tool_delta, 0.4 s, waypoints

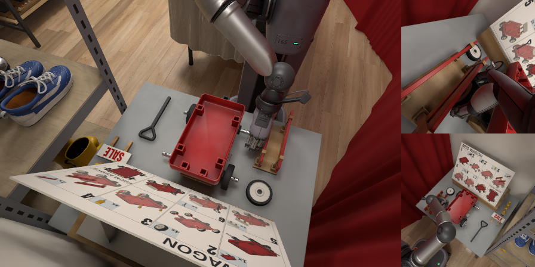R 170 601 352, 5 96 26, -35 26 -90, 65, tips 11 2 105, 18 79 106, 4 80 105, -10 75 103. Base. Camera 653, 0 86 51, 100 0 0

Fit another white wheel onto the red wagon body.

R494500500500502501485t501514500i500490501m500492500r500500500
